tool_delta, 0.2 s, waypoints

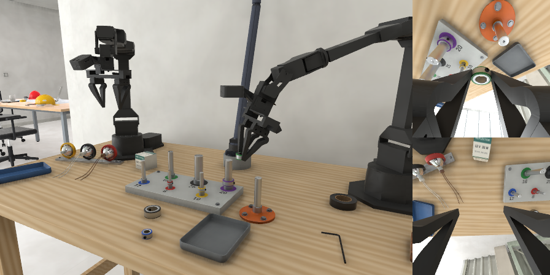R -289 87 862, -2 100 1, 88 2 -48, 66. L 84 183 649, -42 90 -7, 15 0 -99, 27. Camera 326, 0 22 98, 100 1 0

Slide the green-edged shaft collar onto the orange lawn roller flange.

R499501500500500500500 L524524500500500500495
